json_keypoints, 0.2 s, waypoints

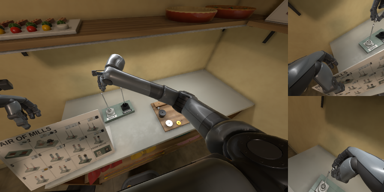R 615 101 282, -11 32 -94, 95 33 0, 4, tips 16 35 123, 25 59 125, 6 52 123, -13 42 58. L 433 356 337, -34 -9 -94, -90 -26 35, 59, tips 17 -9 124, 27 -85 125, 6 -85 125, -16 -85 121. Base. Head -16 47. Camera 127 -22 678, 66 -19 -73, -28 -96 0
{"right": {"points": [627.7, 63.1, 395.1, 603.3, 97.2, 282.0, 626.3, 105.1, 282.0], "thumb": [16.1, 35.0, 123.3], "index": [24.6, 59.0, 125.0], "middle": [5.6, 52.5, 123.4], "ring": [-13.5, 42.0, 58.0]}, "left": {"points": [473.9, 366.0, 449.3, 397.7, 345.4, 350.6, 469.2, 366.1, 323.0], "thumb": [16.6, -8.8, 123.9], "index": [27.0, -84.5, 124.8], "middle": [5.6, -84.9, 124.7], "ring": [-16.0, -85.0, 120.7]}, "base": [0.0, 0.0, 0.000], "head": [-0.280, 0.820]}

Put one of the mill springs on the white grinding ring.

{"right": {"points": [625.1, 68.2, 392.9, 602.8, 103.0, 279.8, 621.7, 109.5, 279.9], "thumb": [17.4, 40.2, 121.7], "index": [24.6, 54.0, 123.5], "middle": [5.6, 52.2, 123.3], "ring": [-13.2, 41.3, 58.7]}, "left": {"points": [473.9, 366.2, 449.2, 397.5, 345.5, 350.6, 469.4, 366.3, 322.8], "thumb": [16.7, -8.5, 123.8], "index": [27.1, -84.7, 124.8], "middle": [5.6, -85.1, 124.7], "ring": [-16.1, -85.2, 120.7]}, "base": [0.1, 0.0, 0.000]}
